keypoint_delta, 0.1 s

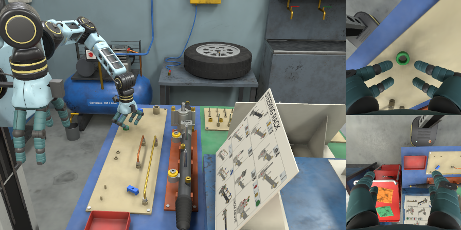R -252 346 549, 0 100 0, 6 0 100, 112, tips 19 -66 131, 19 66 131, -19 66 131, -19 -66 131. L -197 739 1259, 1 100 0, 69 -1 73, 36, tips 19 26 110, 19 -26 110, -19 -25 110, -19 25 110. Base. Camera 757, 0 47 88, 100 0 0

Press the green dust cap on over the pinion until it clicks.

R500500500 L500501500498500497504500503t500500499i500500500m500500500r500500500 B500500500
